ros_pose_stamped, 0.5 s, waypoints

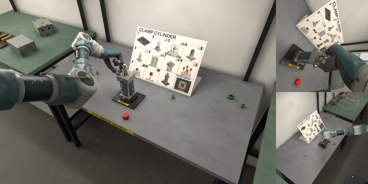R 664 -67 196, -7 -49 -87, 98 -19 3, 2, tips 15 35 125, 16 58 125, 7 45 63, -10 43 56, -22 42 51. Base. Camera 56 -583 771, 61 42 -67, 52 -85 -6
pose: {position: {x: 0.6637, y: -0.0670, z: 0.1956}, orientation: {x: 0.749, y: 0.612, z: -0.187, w: 0.172}}
gripper: {position: 0.0018}
thumb: {thumb_x: 0.0153, thumb_y: 0.0346, thumb_z: 0.1245}
index: {index_x: 0.0164, index_y: 0.0577, index_z: 0.1251}
middle: {middle_x: 0.0065, middle_y: 0.0451, middle_z: 0.0630}
ring: {ring_x: -0.0102, ring_y: 0.0432, ring_z: 0.0556}
little: {little_x: -0.0220, little_y: 0.0419, little_z: 0.0509}
base: {forward: 0.0000, left: 0.0000, turn_left: 0.000}

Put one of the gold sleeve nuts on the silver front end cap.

pose: {position: {x: 0.6638, y: -0.0640, z: 0.1977}, orientation: {x: 0.679, y: 0.683, z: -0.191, w: 0.191}}
gripper: {position: 0.0036}
thumb: {thumb_x: 0.0153, thumb_y: 0.0329, thumb_z: 0.1243}
index: {index_x: 0.0160, index_y: 0.0596, index_z: 0.1252}
middle: {middle_x: 0.0065, middle_y: 0.0451, middle_z: 0.0629}
ring: {ring_x: -0.0105, ring_y: 0.0426, ring_z: 0.0557}
little: {little_x: -0.0213, little_y: 0.0410, little_z: 0.0516}
base: {forward: 0.0002, left: 0.0002, turn_left: 0.000}
